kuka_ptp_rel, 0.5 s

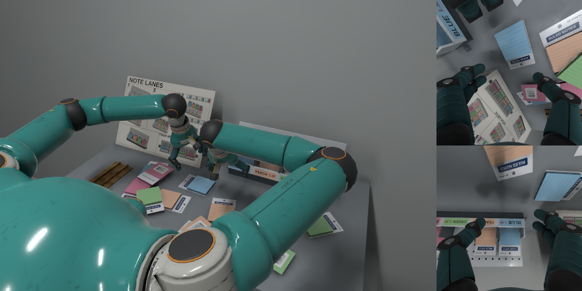R joints 95 49 -76 111 60 -81 -9, 531 -75 112, 51 1 -86, -7 100 -3, 82, tips 0 -50 146, 12 50 147, -12 49 147. L joints 91 44 -64 97 72 -90 43, 537 75 112, 28 -1 -96, -85 46 -25, 81, tips 0 50 145, 12 -49 147, -12 -48 147. Torso joints 465. Base. Camera -161 -363 690, 76 36 -54, 43 -90 -1

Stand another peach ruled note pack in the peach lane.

R: PTP_REL {A1 -3.83, A2 -4.64, A3 1.21, A4 -14.20, A5 22.80, A6 -3.54, A7 -17.38}
R: GRIP(82.9)
L: PTP_REL {A1 -2.93, A2 -7.03, A3 0.26, A4 -17.25, A5 6.95, A6 -1.77, A7 17.66}
L: GRIP(81.9)
